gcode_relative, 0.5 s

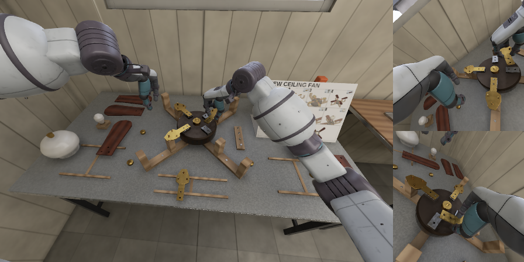R 732 21 164, 2 -1 -100, 55 83 0, 10, tips 21 34 153, 24 74 155, 9 56 79. L 643 261 275, 0 0 -100, -100 4 0, 20, tips 22 -30 153, 23 -86 155, 8 -54 93. Base. Camera 219 13 613, 66 11 -75, 16 -99 0

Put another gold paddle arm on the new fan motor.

T1 G91 G1 X66.7 Y-1.7 Z-21.0 A-0.6 B-0.3 C-8.7 S0.0
T2 G91 G1 X0.0 Y0.0 Z0.0 A0.0 B0.0 C0.0 S19.9
